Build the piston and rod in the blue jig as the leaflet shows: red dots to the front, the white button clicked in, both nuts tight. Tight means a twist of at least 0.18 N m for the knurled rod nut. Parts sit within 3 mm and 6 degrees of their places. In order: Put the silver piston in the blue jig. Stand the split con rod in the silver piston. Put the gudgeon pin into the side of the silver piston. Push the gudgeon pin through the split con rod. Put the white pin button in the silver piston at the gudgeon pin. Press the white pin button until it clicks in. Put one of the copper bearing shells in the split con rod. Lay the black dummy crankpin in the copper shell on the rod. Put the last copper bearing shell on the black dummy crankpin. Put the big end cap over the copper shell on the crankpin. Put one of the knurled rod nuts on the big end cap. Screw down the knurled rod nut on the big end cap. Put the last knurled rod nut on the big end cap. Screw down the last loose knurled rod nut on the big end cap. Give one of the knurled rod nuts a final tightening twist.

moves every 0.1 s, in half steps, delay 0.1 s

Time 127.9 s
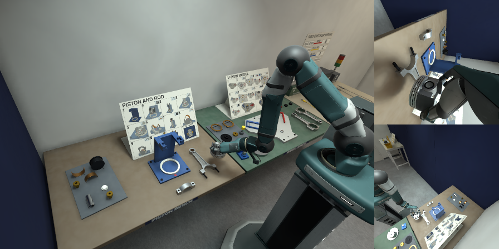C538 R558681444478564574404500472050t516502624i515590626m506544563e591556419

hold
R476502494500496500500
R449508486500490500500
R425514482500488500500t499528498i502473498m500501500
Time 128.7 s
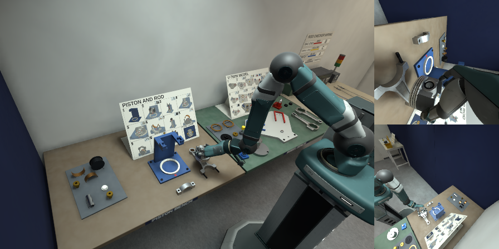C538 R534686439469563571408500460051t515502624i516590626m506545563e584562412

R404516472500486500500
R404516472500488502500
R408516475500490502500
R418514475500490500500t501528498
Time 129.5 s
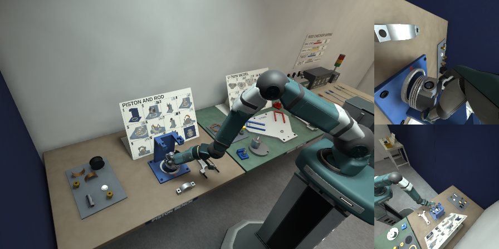C538 R501692431460562567414500449051t515502624i516590626m506545563e575574405

R493500493500498500500
hold
Rt502528498
R506496500
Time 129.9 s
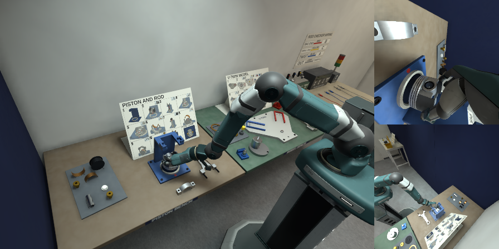C538 R500693430459562567415500448051t515502624i516590626m506545563e575574404

R525492510500502500500
R550488522500506502500
R576484532500510502500
R589484537500512500500
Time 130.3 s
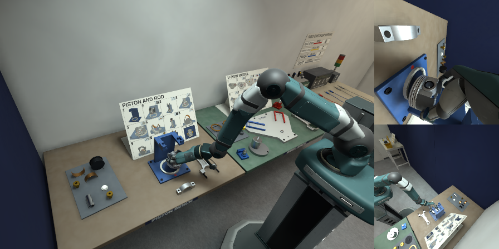C538 R509691434462562568412499452051t516502624i516590626m506545563e577570407

R595484540502514500500
R597488542502514502500
R597490542500516500500
R597490542500518500500
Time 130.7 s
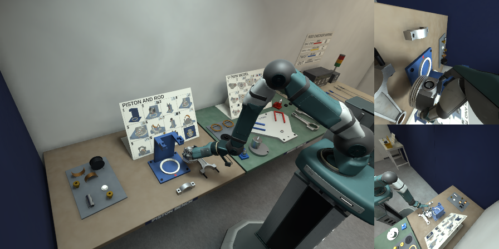C538 R529688442468562572408499461051t516502624i516590626m506545563e582565413

R599490542500518500500
R595490542500518500500
R585490539500518498500
R570492532500514498500
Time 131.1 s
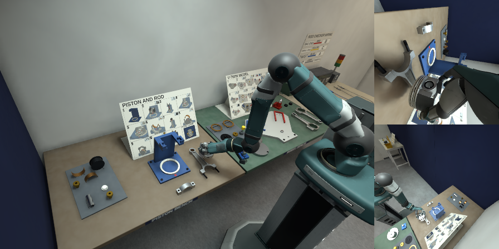C538 R549686450478562575404499472051t516502624i516590626m506545563e588562421

R542494521
R515498509502504500500
hold
hold
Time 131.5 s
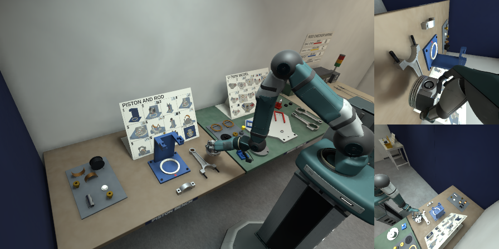C538 R554686452481562576403499476051t516502624i516590626m506545563e589562423

R502498502
hold
hold
R502498500
hold
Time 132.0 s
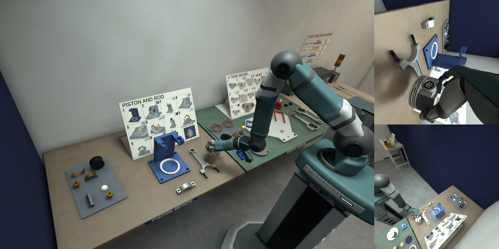C538 R555686452481562576403499476051t516502624i516590626m506545563e590562423

hold
hold
B501500500
B506500500
R500500500 B513500500
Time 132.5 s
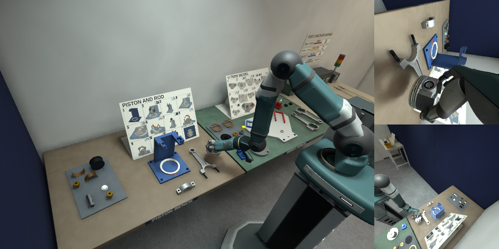C538 R554686452481562576403499476051t516502624i516590626m506545563e589562423

B521500500
B528500500
B534500500
B540500500
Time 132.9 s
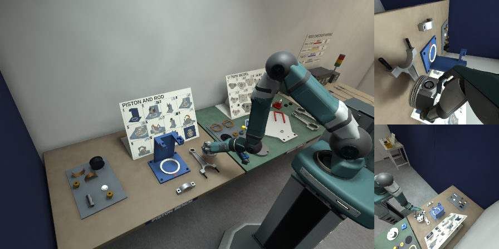C538 R546686447481562576403499476051t516502624i516590626m506545563e579562417

B546500500
B552500500
B557500500
B561500500
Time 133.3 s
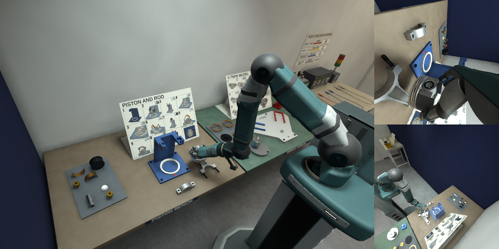C538 R529686437481562576403499476051t516502624i516590626m506545563e561562406

B565500500
B568500500
B571500500
B573500500
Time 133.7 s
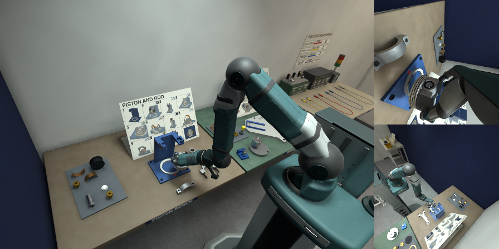C538 R505686422481562576403499476051t516502624i516590626m506545563e537562391

B574500500
B574500500
B574500500
B574500500
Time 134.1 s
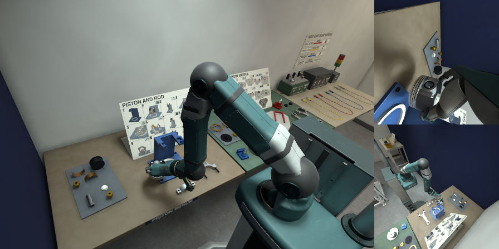C538 R479686405481562576403499476051t516502624i516590626m506545563e510562374

B572500499
B570500499
B566500500
B563500500
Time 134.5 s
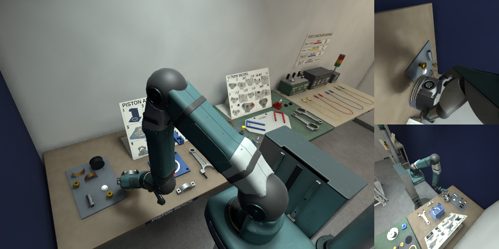C538 R453686389481562576403499476051t516502624i516590626m506545563e485562358

B559500500
B554500500
B549500500
B543500500
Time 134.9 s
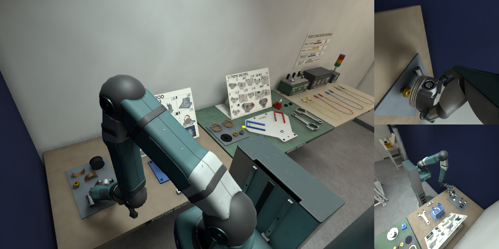C538 R432686376481562576403499476051t516502624i516590626m506545563e465562346

B537500500
B531500500
B524500500
B517500500
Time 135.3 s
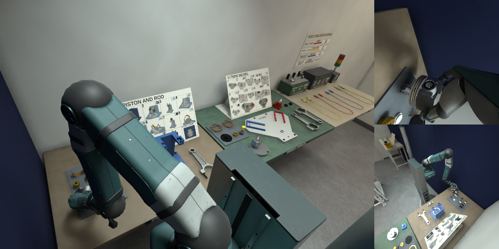C538 R419686369481562576403499476051t516502624i516590626m506545563e454562339

B509500500
hold
hold
hold
